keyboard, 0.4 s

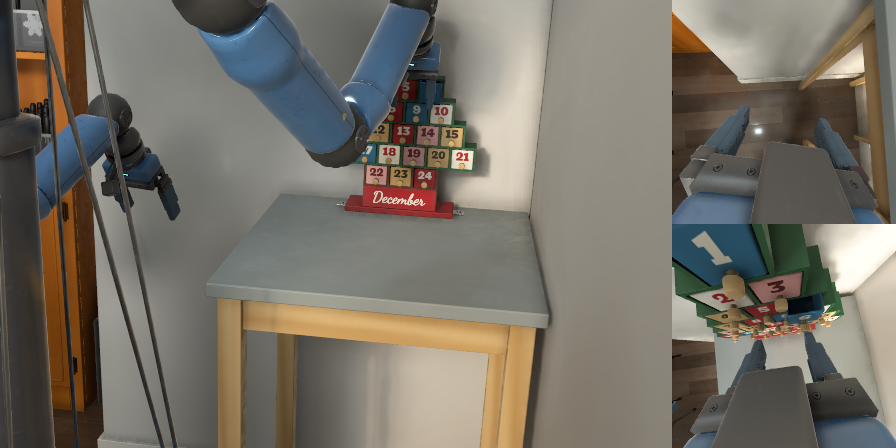R 153 254 1627, 9 82 57, 99 0 -15, 56. L -336 471 1578, 19 87 46, 92 0 -38, 94. Base. Camera 1259, 1 30 95, 100 -4 0

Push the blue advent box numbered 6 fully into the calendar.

R> d2 w20
